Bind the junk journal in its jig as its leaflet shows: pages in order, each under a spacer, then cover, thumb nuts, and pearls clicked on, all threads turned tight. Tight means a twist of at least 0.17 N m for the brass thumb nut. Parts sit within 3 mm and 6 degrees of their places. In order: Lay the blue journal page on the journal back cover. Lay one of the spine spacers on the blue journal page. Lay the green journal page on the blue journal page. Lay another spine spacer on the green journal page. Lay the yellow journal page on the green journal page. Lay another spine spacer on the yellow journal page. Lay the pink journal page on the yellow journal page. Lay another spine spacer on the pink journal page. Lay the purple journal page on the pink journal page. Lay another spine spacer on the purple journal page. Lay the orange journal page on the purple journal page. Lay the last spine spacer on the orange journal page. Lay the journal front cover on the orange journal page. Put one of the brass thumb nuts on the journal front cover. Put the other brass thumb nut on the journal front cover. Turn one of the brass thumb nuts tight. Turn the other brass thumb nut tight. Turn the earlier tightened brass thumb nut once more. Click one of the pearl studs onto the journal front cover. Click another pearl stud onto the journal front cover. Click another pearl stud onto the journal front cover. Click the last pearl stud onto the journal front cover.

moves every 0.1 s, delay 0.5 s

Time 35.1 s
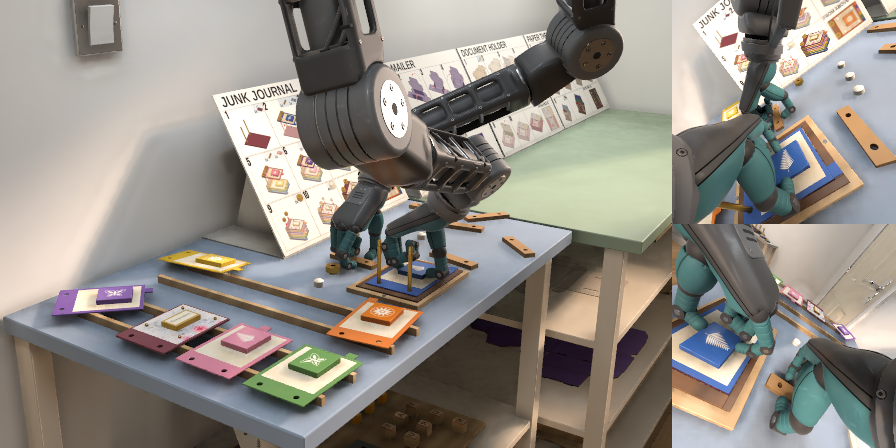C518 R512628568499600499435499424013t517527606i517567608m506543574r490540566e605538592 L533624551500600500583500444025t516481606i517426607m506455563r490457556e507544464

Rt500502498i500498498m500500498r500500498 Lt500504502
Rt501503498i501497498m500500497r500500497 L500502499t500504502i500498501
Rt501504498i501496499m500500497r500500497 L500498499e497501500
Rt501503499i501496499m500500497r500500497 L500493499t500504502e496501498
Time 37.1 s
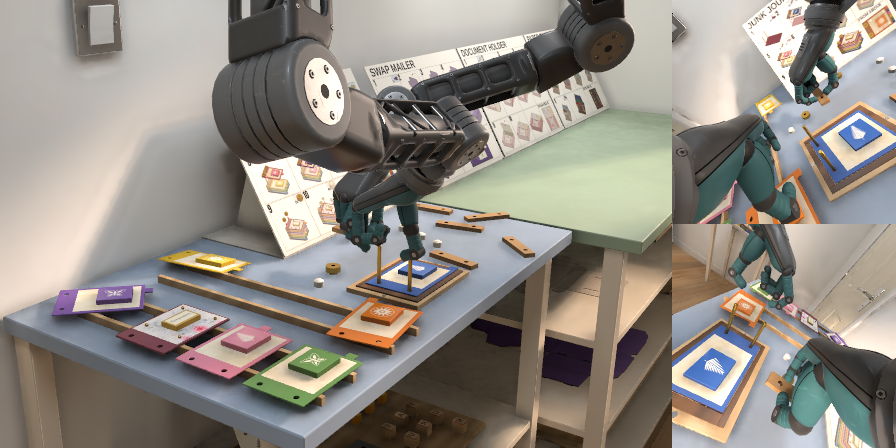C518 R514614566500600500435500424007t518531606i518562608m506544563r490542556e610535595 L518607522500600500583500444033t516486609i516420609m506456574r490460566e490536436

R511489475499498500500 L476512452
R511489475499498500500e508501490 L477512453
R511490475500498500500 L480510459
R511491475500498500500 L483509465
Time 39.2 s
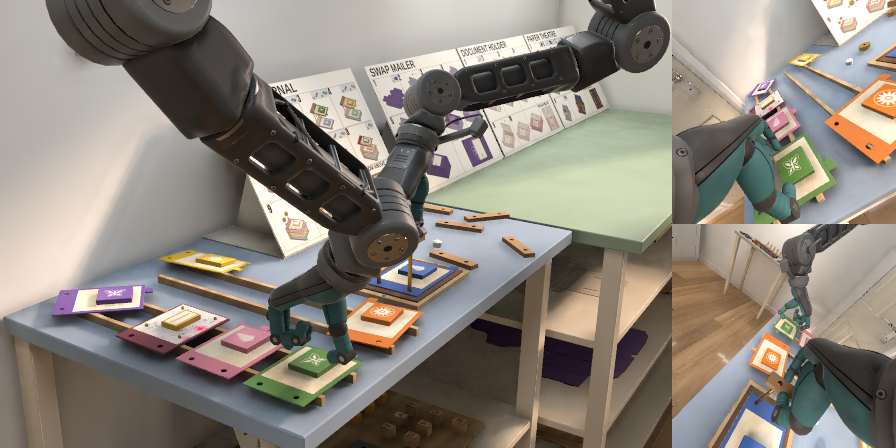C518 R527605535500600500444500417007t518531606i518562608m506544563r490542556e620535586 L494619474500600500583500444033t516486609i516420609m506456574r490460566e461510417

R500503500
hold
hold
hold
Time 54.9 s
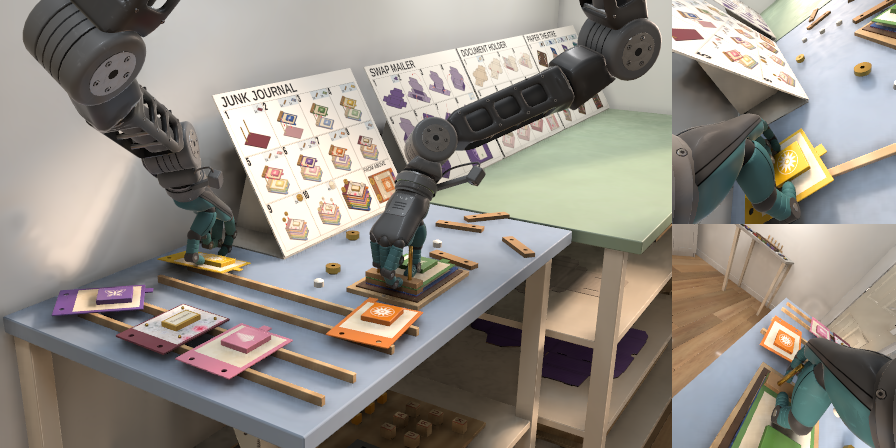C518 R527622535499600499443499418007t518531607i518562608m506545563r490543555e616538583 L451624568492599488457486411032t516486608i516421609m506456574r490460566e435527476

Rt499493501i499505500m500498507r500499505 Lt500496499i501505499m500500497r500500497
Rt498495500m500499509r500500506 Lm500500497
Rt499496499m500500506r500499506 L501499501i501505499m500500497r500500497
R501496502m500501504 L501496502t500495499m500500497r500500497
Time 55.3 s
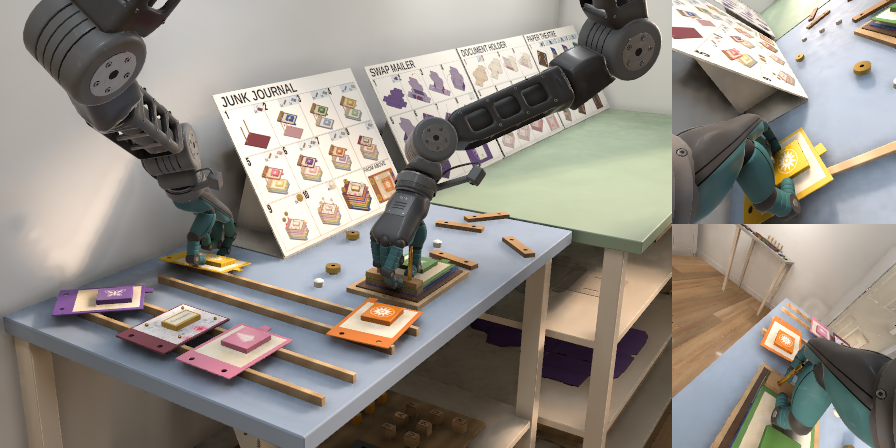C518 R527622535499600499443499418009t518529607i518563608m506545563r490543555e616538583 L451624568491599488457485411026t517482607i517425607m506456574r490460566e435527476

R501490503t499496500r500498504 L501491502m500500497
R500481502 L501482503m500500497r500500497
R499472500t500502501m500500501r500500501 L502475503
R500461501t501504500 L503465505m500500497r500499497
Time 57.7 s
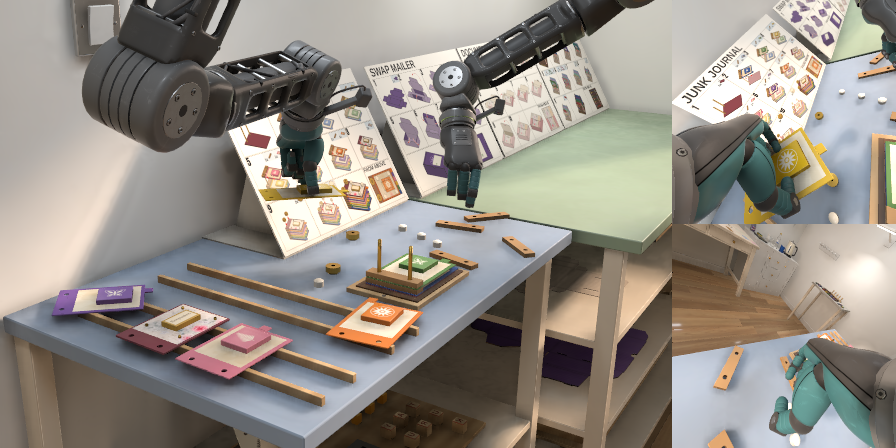C518 R561610598499600499499499400017t517525606i517569608m506544574r490540566e629509612 L493593562501600492525492403025t517481606i517426608m506455563r490457556e456538460

R516518529500492500500 L537505490502481502500e543504503
R509518516500495499500 L536505490502482502500
R503515507 L535505492501483502500
R500509502501499500500 L530507493501485501500
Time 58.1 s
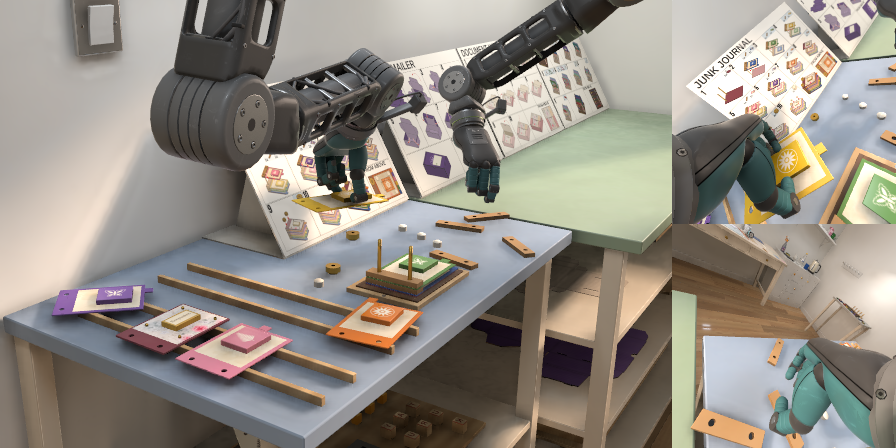C518 R572614618499600499518499402017t517525606i517569608m506544574r490540566e626509614 L508595558502600496550495413025t517481606i517426608m506455563r490457556e473544459

L523509494501488501500
L513509496501493500500
L506508498500497500500
L501505500
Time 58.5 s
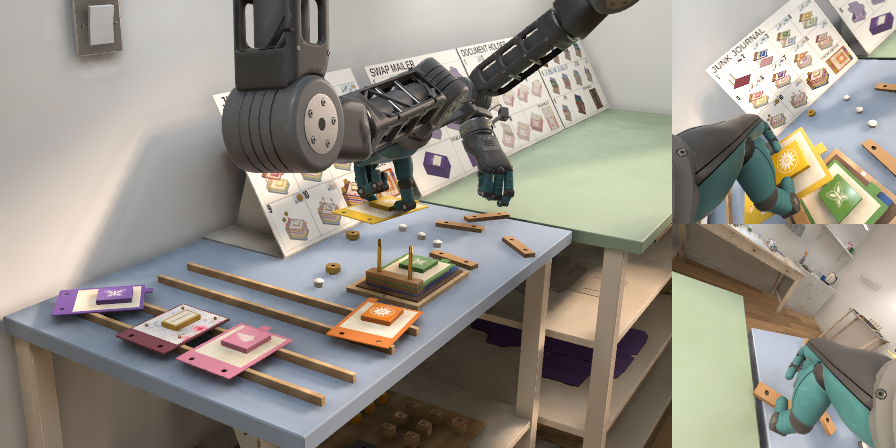C518 R580621631499600498530499405017t517525606i517569608m506544574r490540566e621513615 L523598554501600499571499430025t517481606i517426608m506455563r490457556e491545459

hold
hold
hold
L499504500
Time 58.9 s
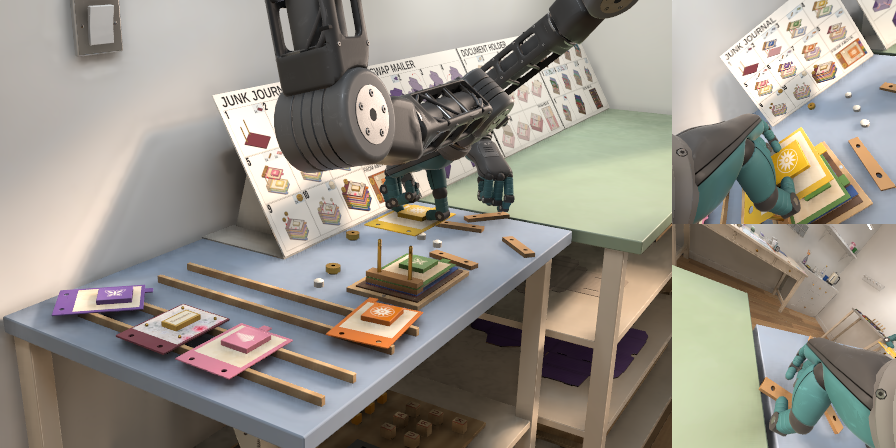C518 R580623631499600499531500405017t517525606i517569608m506544574r490540566e619514615 L533601552500600500582500443025t517481606i517426608m506455563r490457556e502545461

L499508499
L499508499
L500506499
L500504500
L500503500
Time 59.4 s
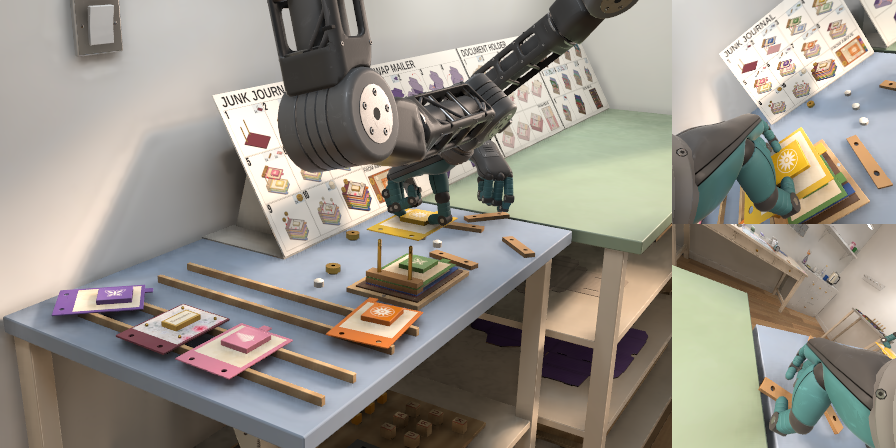C518 R580623631499600499531500405017t517525606i517569608m506544574r490540566e619514615 L533602552500600500583500444025t517481606i517426608m506455563r490457556e503545461

L500503500
L500503500
hold
hold
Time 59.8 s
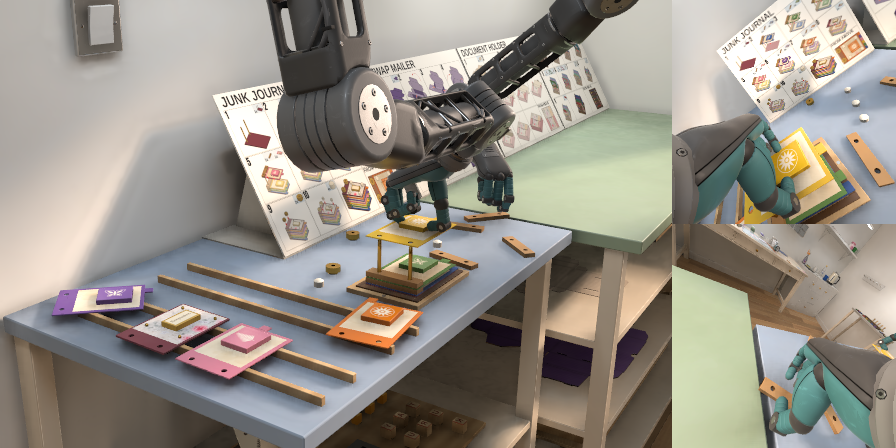C518 R580623631499600499531500405017t517525606i517569608m506544574r490540566e619514615 L533605551500600500582500443025t517481606i517426608m506455563r490457556e503545461

hold
R501506499 L500511500
R501511499 L500523500
R501512499 L500529500e498502509
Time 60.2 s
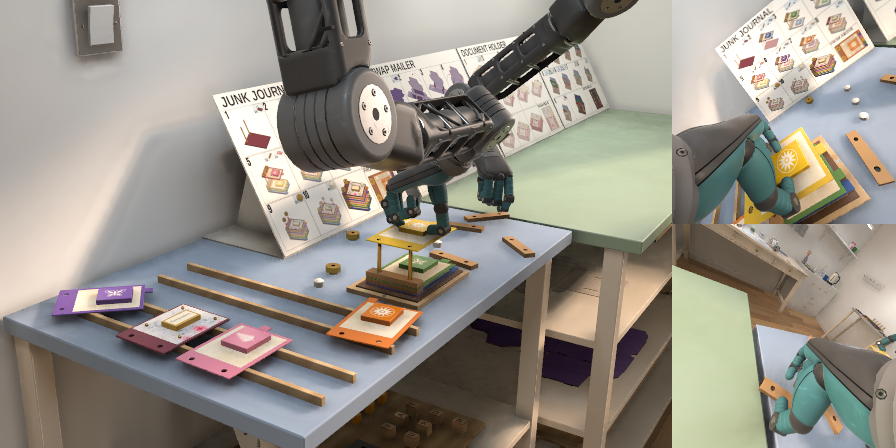C518 R580623631499600499531500405017t517525606i517569608m506544574r490540566e619514615 L533606551500600500583500443025t517481606i517426608m506455563r490457556e503545461

R500509500 L500526500
R500506501 L500518501
R499504500 L500510500
R500502500 L500504500
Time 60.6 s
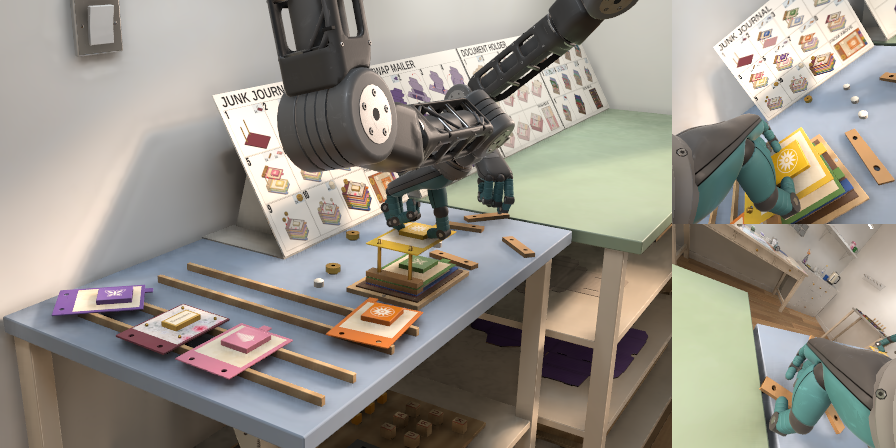C518 R580625631499600499531500405017t517525606i517569608m506544574r490540566e619514614 L533609552500600500582500443025t517481606i517426608m506455563r490457556e503545462

hold
hold
Rt500503500i500495500 Lt500498500i500503500
Lt499500500i500501500
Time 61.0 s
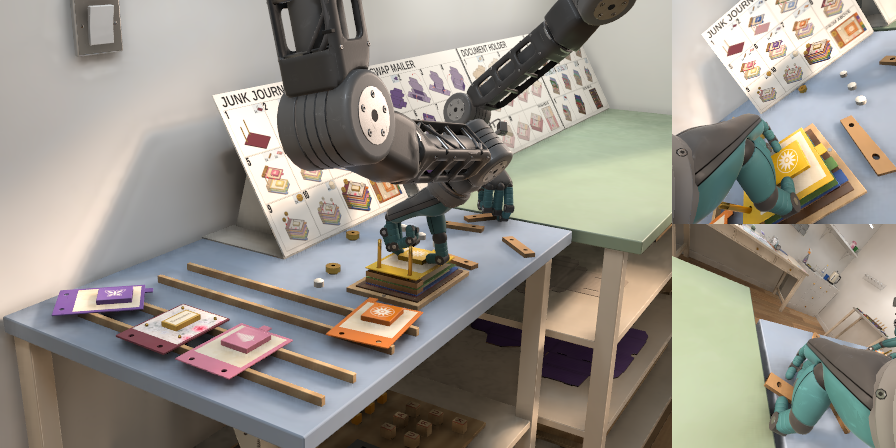C518 R580628631499600499531500405017t517525606i517569608m506544574r490540566e616517614 L533619552499600500583501444025t517481606i517426608m506455563r490457556e502545465

Rt500503500 Lt498502501i500498500
Rt500503500i500495500 Lt500504502i500496500
Lt500505502i500496501
Rt500503500i500496500 Lt500504502i499497501
Rt500499500i500500501 Lt500503502
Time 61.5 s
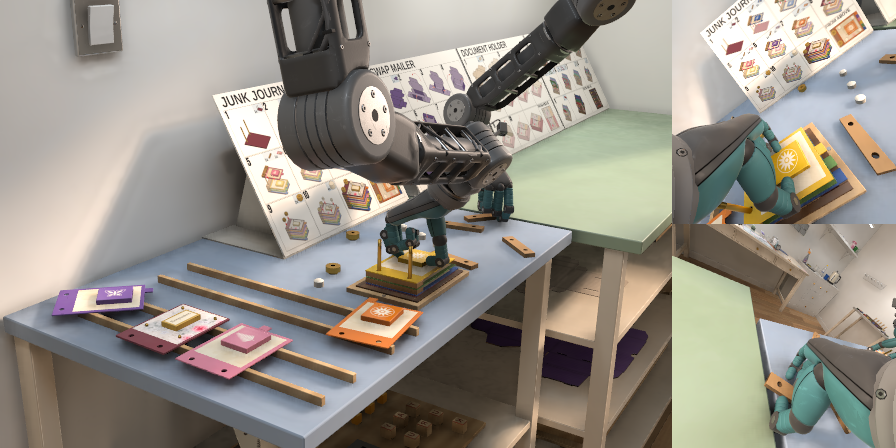C518 R580628631499600499531500405014t517526606i517567607m506544574r490540566e616517614 L533619552500600500583501444025t517481607i517426608m506455563r490457556e502545465

Rt500501499i500498499m500500499r500500499 Lt500503502
Rt501503498i501496498m500500497r500500497
Lt500504502
R500498500t501504499i501495499m500500497r500500497 L500500499
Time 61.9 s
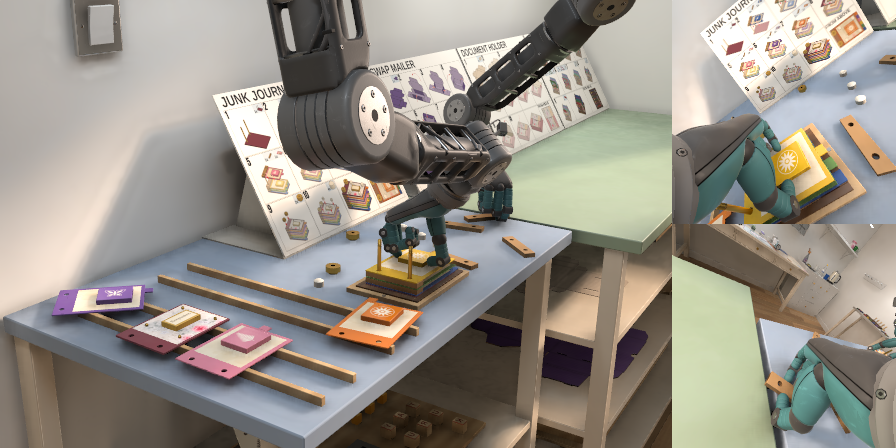C518 R580628631499600499531500405009t517529606i518562607m506544574r490540566e616517614 L533619552500600500583500444030t516484608i517422608m506455563r490457556e502545465

R500495500t500503499m500500497r500500497 L501496499t501504502
R499489497500501500500m500500497 L501488499t501504502
R496483491500502500500m500500497r500500497 L500478500t501500500i500499501m500500502r500501502
R490482482500505500500 L498469498t500498499m500501506r500501505
R483485470500508500500i501495497m500500497r500501497 L495462494t499498498m500500506r500501505
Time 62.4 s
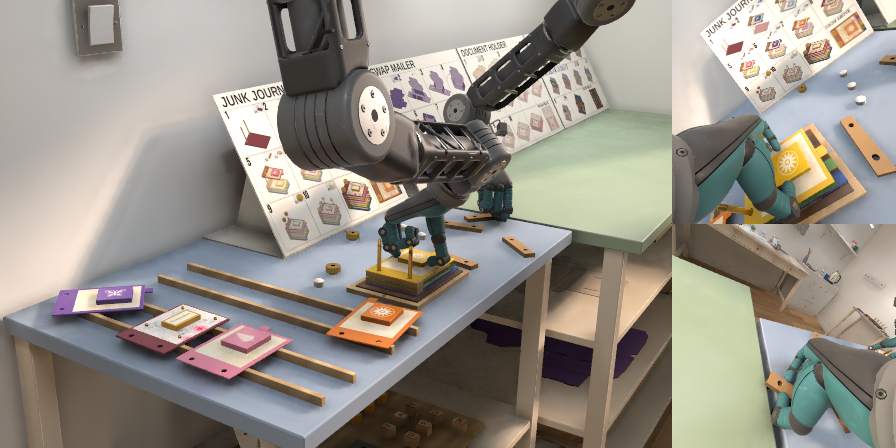C518 R580628631499600499531500405007t518530606i518562607m507544572r490540563e616517614 L533619552500600500583500444031t516485609i516421609m506455563r490457556e502545465

R478487459499511500500 L486466485m500500506r500501505e486497480
R475487453499513500500m500500497r500501498 L474480473m500500505r500501505e475495472
R473488451500514500500 L465496465m500501505r500501504e467492466
R473488450500514500500 L463507462r500501503e465488464
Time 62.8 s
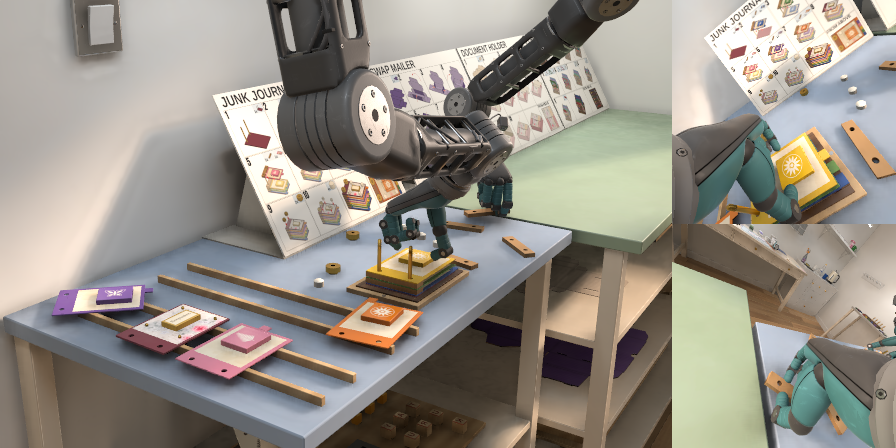C518 R579624629499600499530500404007t518531606i518562608m507544568r490540560e619515614 L533614552500600500582500443035t516488611i516421609m506455563r490457556e502545463

R473487450499513500500m500501498r500501499 L463511462e465485467
R474487452499513500500 L463512463e464483469
R473487451500514501500 L463513463
R474487450500514501500 L463513463
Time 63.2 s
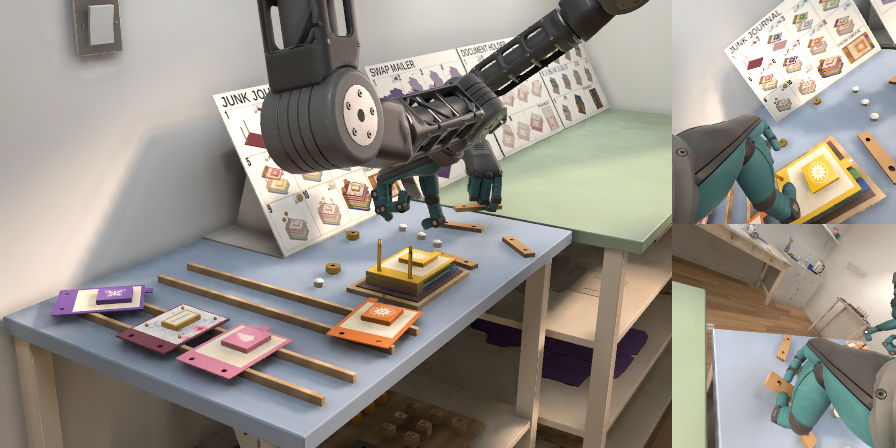C518 R571618615499600500516500401007t518531606i518562608m507544565r490541557e625512612 L528601546500600500582500443033t516486609i516420610m506456571r490459563e497544455

R474487451499514500500 L463512463
R473488451499514500500 L463512462
R473488451500514500500 L463513463e466473481
R474487451500513500500 L463513463e466472485
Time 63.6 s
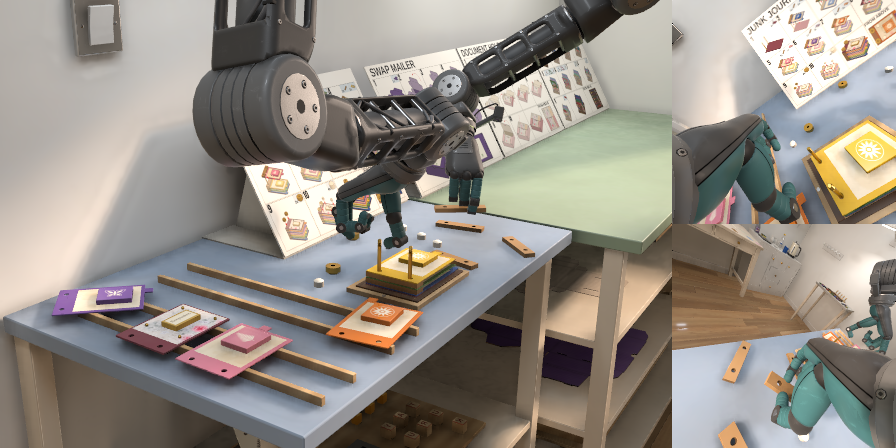C518 R560613595500600500497500400007t518531606i518562608m507545563r490542556e628513610 L512605531500600500582501443033t516486609i516420610m506457574r490460566e482538441

R473486452500513501500 L463513463500500500500
R473487451500514501500 L463512462
R474488451500514500500 L467511464
R474489452499513500500 L471510470
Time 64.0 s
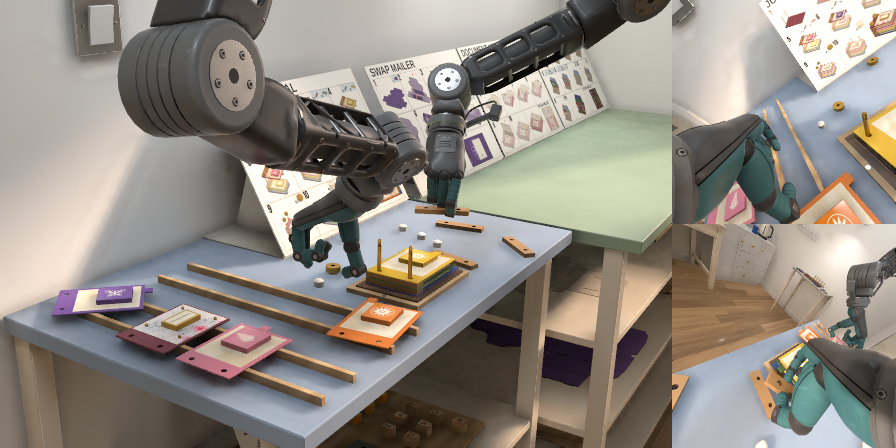C518 R549608575500600499477499403007t518531606i518562608m507545562r490543556e629516606 L497610516499600501582501443033t516486609i516420610m506457574r490460566e469528431

R477494458500512500500 L478508478
R483504468500509500500 L485505485
R490510480500506500500 L492503492
R496511492
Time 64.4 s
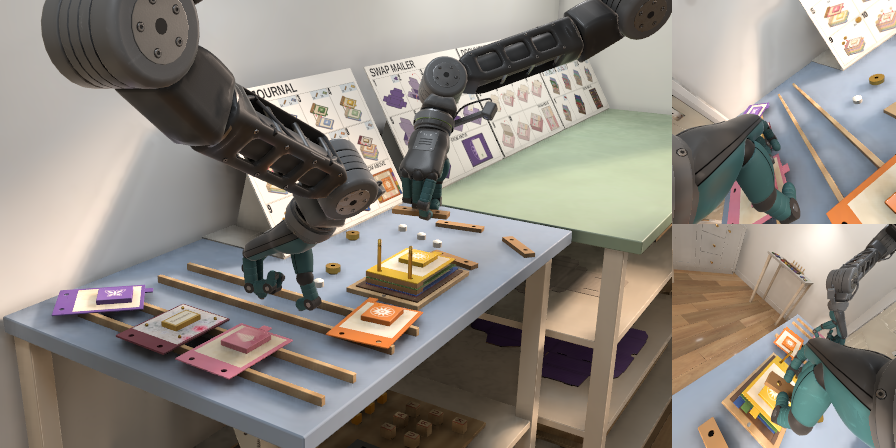C518 R538602555499600500459500409007t518531606i518562608m507545562r490543556e626523600 L482615501499600501582501443033t516486609i516420610m506457574r490460566e456517425

R499507498 L500500500
hold
R500501500
hold
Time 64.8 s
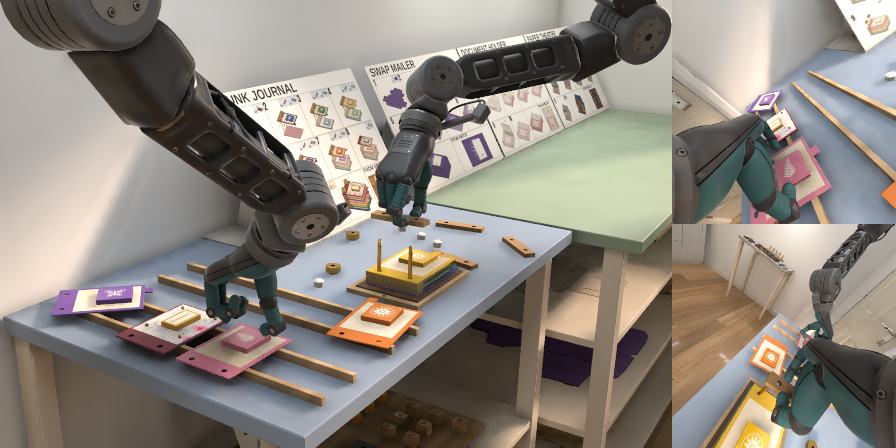C518 R528600538500600500444500417007t518531606i518562608m507545562r490543556e622532589 L472618491499600501582501443033t516486609i516420610m506457574r490460566e450510423

hold
hold
R500504500500499500500
R499507500500498500500
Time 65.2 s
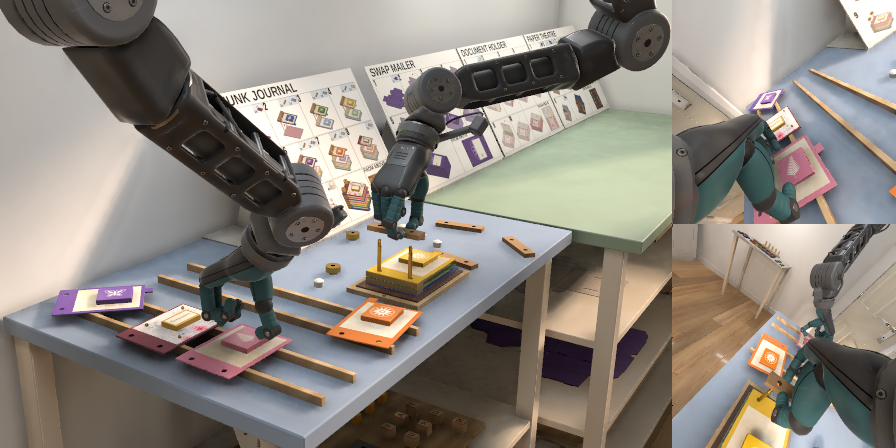C518 R527603535500600499442499418007t518531606i518562608m507545562r490543556e621534586 L471619490499600501582501443033t516486609i516420610m506457574r490460566e450509423

R499508500
R499505500
R500504500
R500504500
R500504500
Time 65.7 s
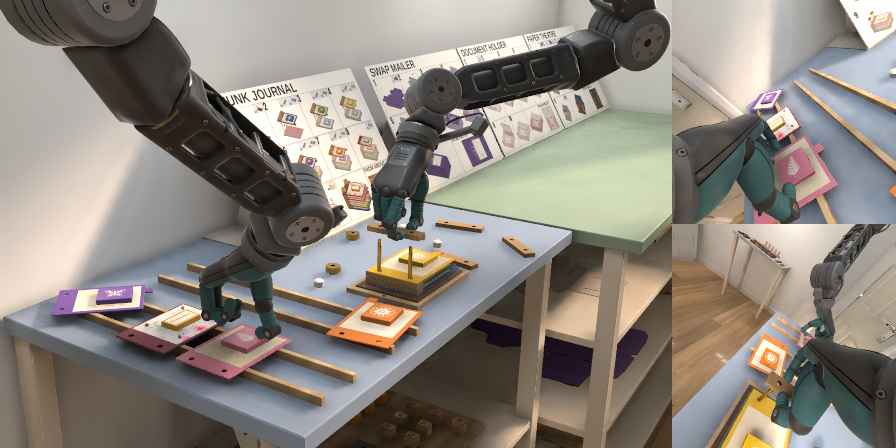C518 R527604536500600499443499418007t518531606i518562608m507545562r490543556e621534587 L471619490499600501582501443033t516486609i516420610m506457574r490460566e450509423

R500503499
hold
hold
hold
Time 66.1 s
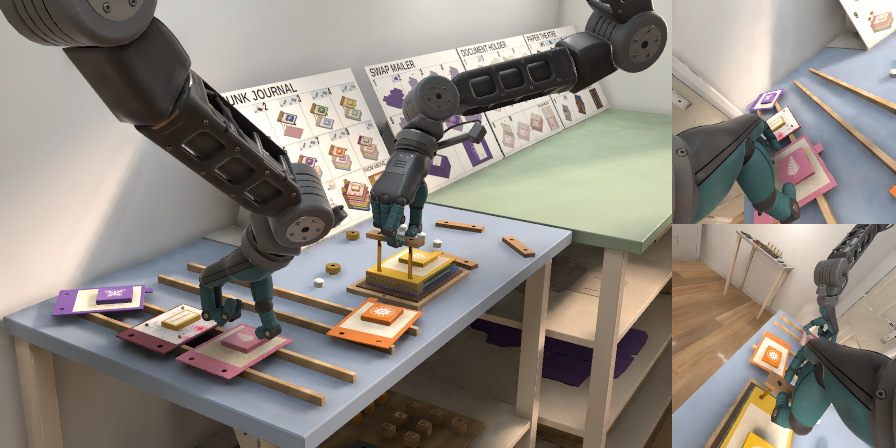C518 R527606536500600499444499417007t518531606i518562608m507545562r490543556e620535587 L471619490499600501582501443033t516486609i516420610m506457574r490460566e450509423

R500510501 L500506500t500499500
R500521501 L499511500
R500527500 L500512500
R500526500 L499509499
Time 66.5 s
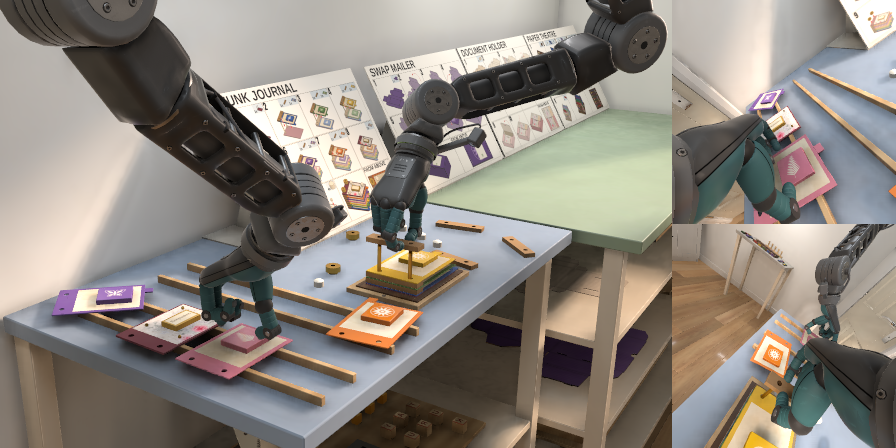C518 R527608535500600499444499417007t518531606i518562608m507545562r490543556e619535586 L471619490499600501582501443033t516486609i516420610m506457574r490460566e450509423

R500518500 L500506500
R500510500 L500504500
L501503500i500501500
hold
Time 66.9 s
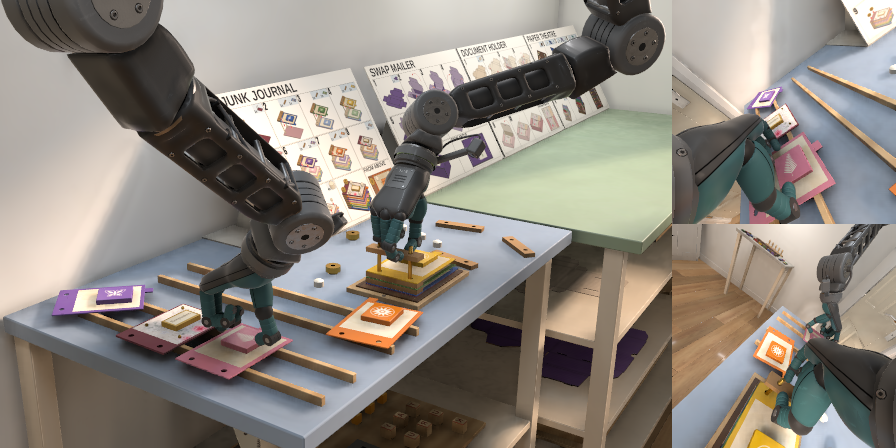C518 R527613536500600499444499417007t518531606i518562608m507545562r490543556e618536586 L471622490499600501582501443032t515485609i516420610m506457574r490460566e451510423

Li500501500
hold
Lt501501500
L500502500
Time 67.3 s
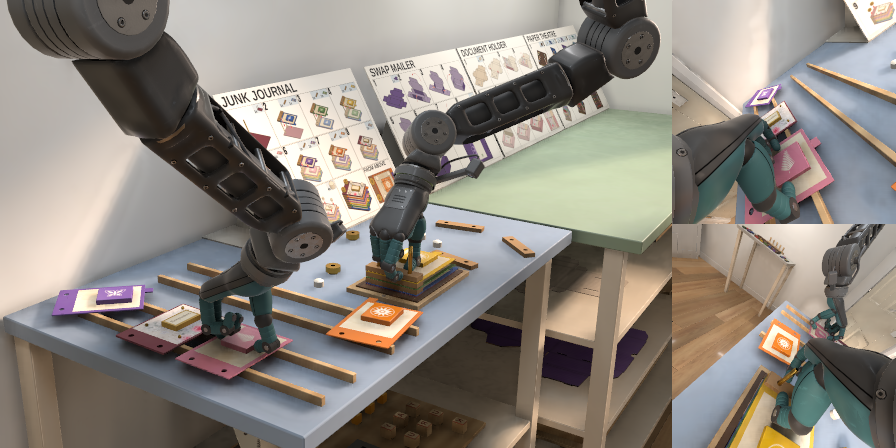C518 R527620535500600499444499417007t518531606i518562608m507545562r490543556e616537585 L471624490499600501582501443032t515485608i516420609m506457574r490460566e452512423

hold
R501500501
hold
Lt501500501
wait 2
Rt499501499i500497499 Lt502495499i501505499
Rt501500500i500499500 Lt501495499
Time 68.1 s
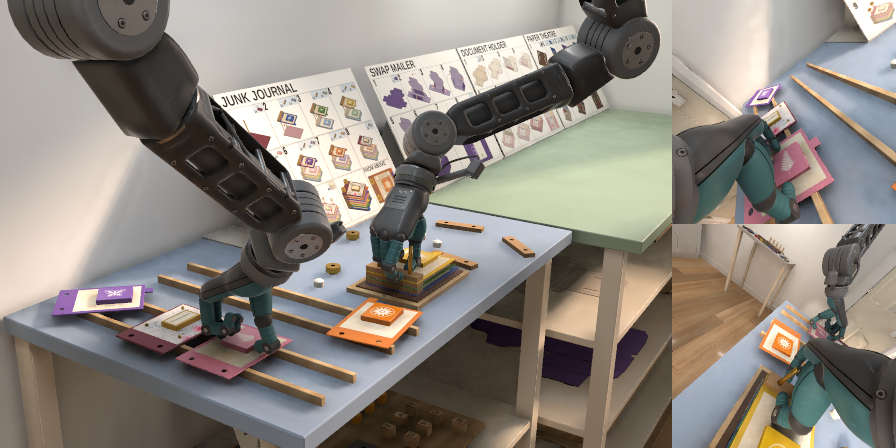C518 R527620535500600499444499417007t518531606i518562608m507545562r490543556e616537585 L471624490499600501582501443032t515486608i516421609m506457574r490460566e452512424

Rt500498500i500502500
Rt500495500i500504500 Lt500499500i500505500
Rt499493502i499507500m500499503r500499502 Lt500499499i500501499
Rt499495500i499506500m500499507r500499505 Lt500496499i500503499m500500498r500500499
Ri499503500m500498507r500497506 Lt501494499i501504499m500500497r500500497
Rt499497499m500499507r500498506 Lm500500497
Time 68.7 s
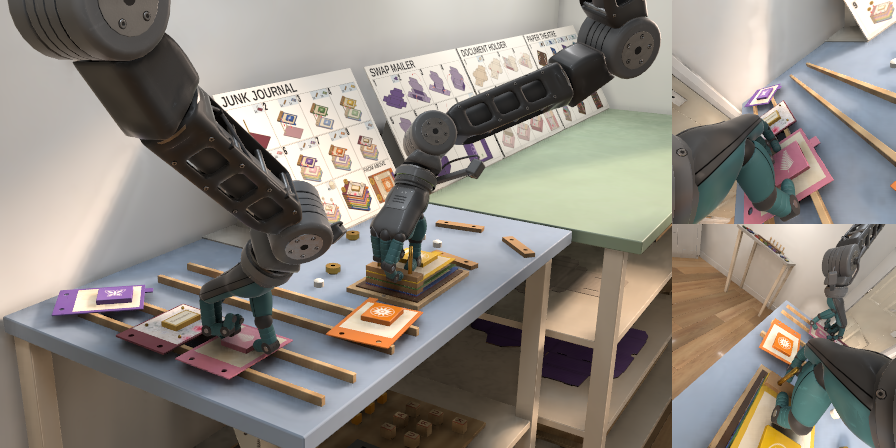C518 R527620536500600499444499417008t518531607i518562608m507545562r490543556e616537585 L471624490499600501582501443027t516482607i516425608m506457574r490460566e452512424

R501498502t499497500m500500505r500499505 L500498500m500500497r500500497
R501494502 L500495501t500495499i500505499m500500497r500500497
R501486501m500501502r500501502 L502489503m500500497
R500477500 L505483506m500500497r500500497e493495500
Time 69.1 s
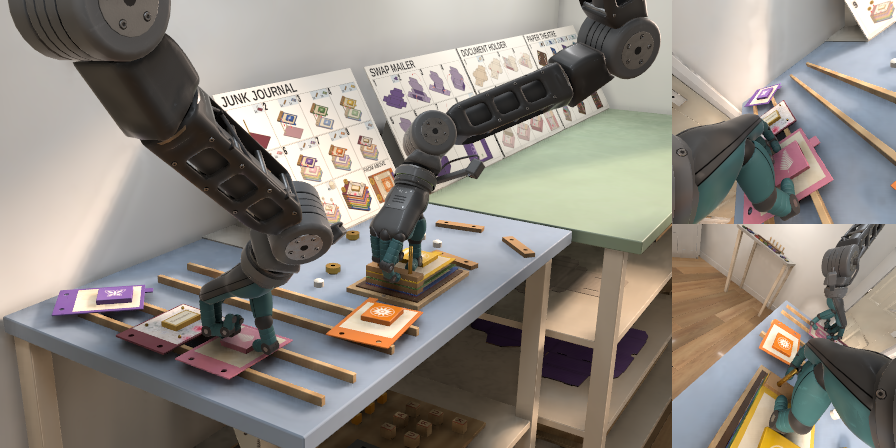C518 R527619535500600499444499417015t518526607i517569608m507544567r490541559e616537585 L471624490499600501582501443025t516482606i516426607m506457573r490460565e452512424

R500467500t500501500r500500501 L512481512
R501458503 L521482522m500500497r500499497
R506460513500499500500 L531484530
R514473529 L535485535m500500497r500499498
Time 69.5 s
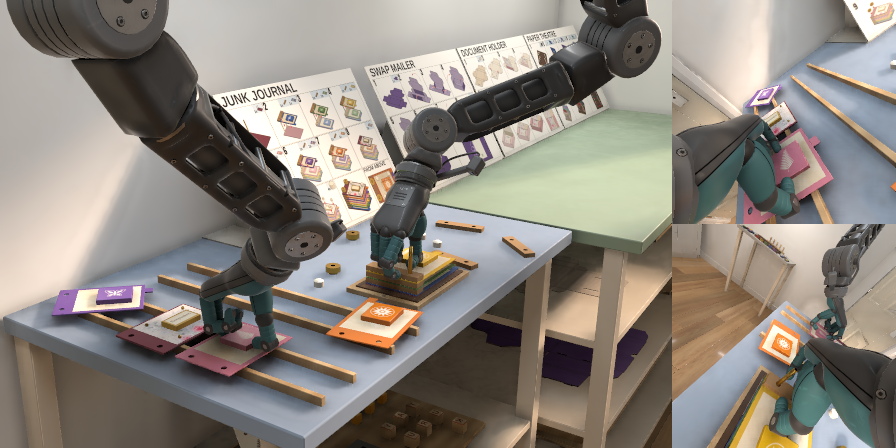C518 R527618536500600500444500417017t517524606i517569608m507543573r490540565e617537585 L471623490499600501582501443024t516481607i516426608m506457569r490460561e452512423

R520491543500498500500 L536485538
R523506548500498500500 L536484538e527528513
R523514549500497500500 L536484537m500499499r500499499e528528516
R522517549 L535484536e530527518
